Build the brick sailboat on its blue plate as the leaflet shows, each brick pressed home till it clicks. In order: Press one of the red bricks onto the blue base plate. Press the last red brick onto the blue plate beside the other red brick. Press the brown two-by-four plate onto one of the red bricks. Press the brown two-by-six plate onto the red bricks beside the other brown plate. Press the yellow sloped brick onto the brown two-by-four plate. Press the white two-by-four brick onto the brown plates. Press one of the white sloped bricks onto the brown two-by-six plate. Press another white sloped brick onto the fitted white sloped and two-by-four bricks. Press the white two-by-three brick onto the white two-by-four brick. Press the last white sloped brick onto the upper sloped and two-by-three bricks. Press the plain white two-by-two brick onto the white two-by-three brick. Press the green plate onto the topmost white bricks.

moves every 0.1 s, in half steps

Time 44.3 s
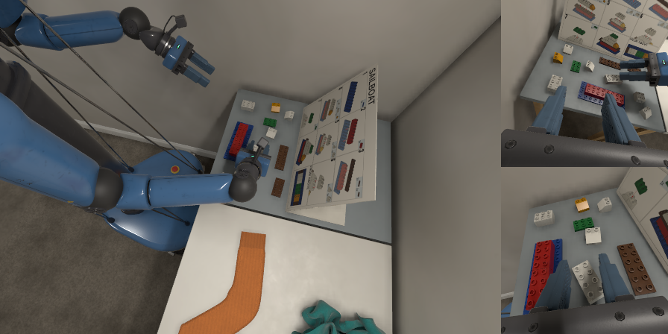C565 R520673346525555580595499470039e425630295 L478643391580556478481488403049e352609396

R569512396
R562512404
R556516414
R543522437
R528524459499502502500
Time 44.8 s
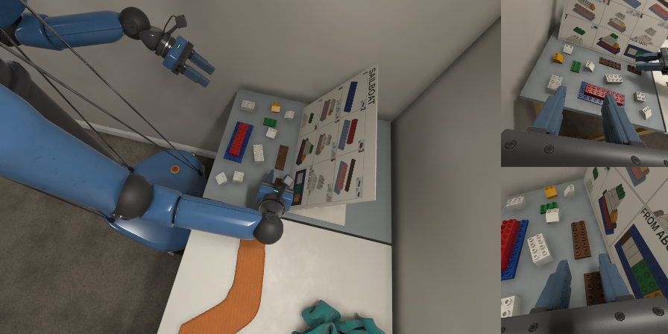C565 R534677324525554580595500470039e442627291 L478643391580556478481488403049e352609396

R514516480
hold
hold
hold
R500516500
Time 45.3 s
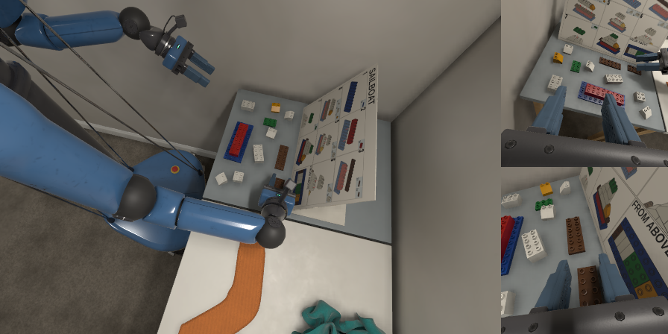C565 R536678322526555579595500469039e445626290 L478643391580556478481488403049e352609396

R500530500501500498500
R500532500
R499526502
R499518502
R500510500500500500461
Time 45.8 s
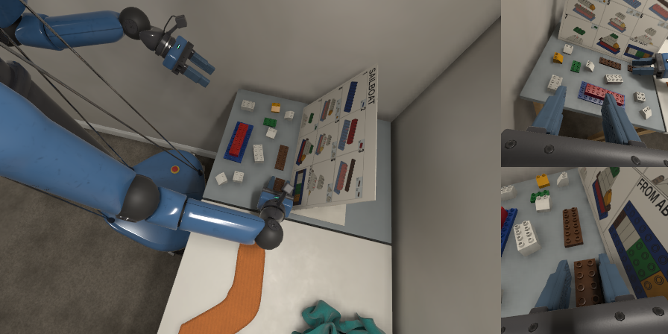C565 R536685322526554580595500469039e447626289 L478643391580556478481488403049e352609396

hold
hold
hold
hold
hold
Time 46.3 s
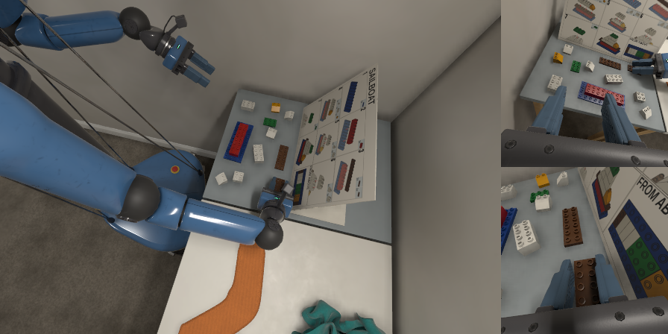C565 R536685322526554580595500469031e447626289 L478643391580556478481488403049e352609396

R499498502
R490474510
R474450523
R444454547
R415470570500498500500
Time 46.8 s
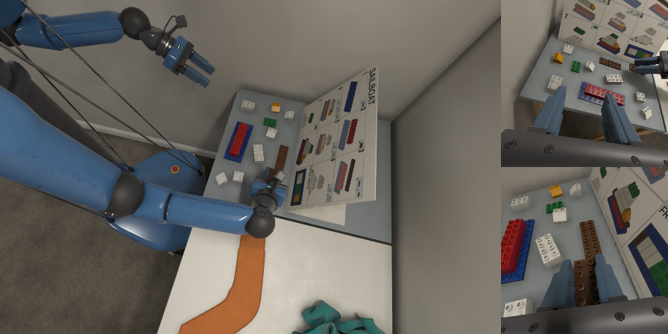C565 R527676329526555579595499469031e437628292 L478643391580556478481488403049e352609396

R401482582
R398488585
R405494580
R417498571
R439510551
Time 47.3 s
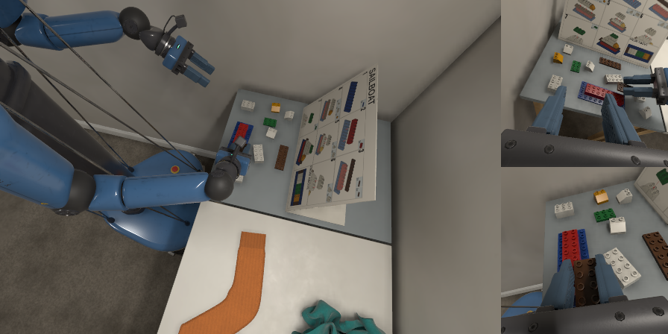C565 R504673349526555579595499470031e411629293 L478643391580556478481488403049e352609396

R461520533502498501500
R482516516
hold
hold
hold
R500508500
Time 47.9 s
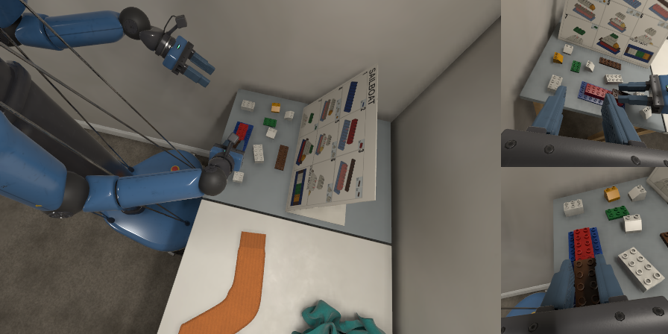C565 R499676353525555580596500471031e407629292 L478643391580556478481488403049e352609396

R500512500
R502512501
R502510501
R500510500
R497512500
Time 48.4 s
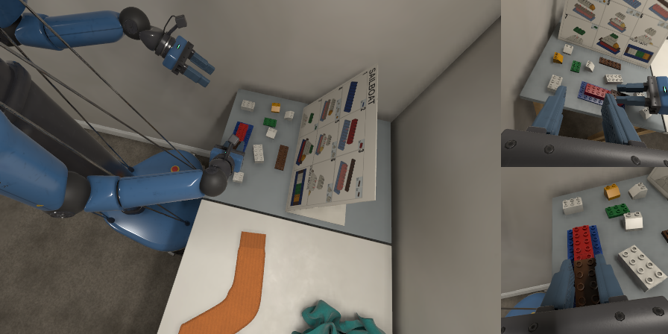C565 R499678354525554580596500471031e408629292 L478643391580556478481488403049e352609396

R497518500497500500500
R496526499494500501500
R496532499
R494536501
hold
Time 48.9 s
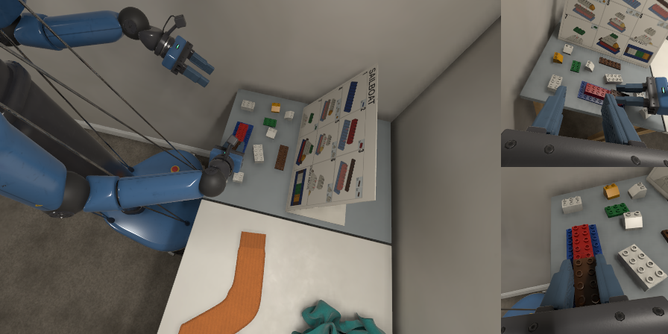C565 R499679354526554580595499470031e408629292 L478643391580555478481488403049e352609396

R494532501
hold
hold
R497518500496500502500
R500504500500500500500
R500500500
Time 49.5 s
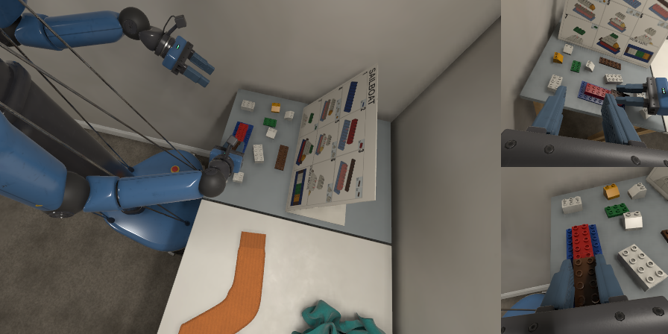C565 R499679354526554580595498470031e407629292 L478643391580556478481488403049e352609396

R500496500
hold
hold
hold
hold
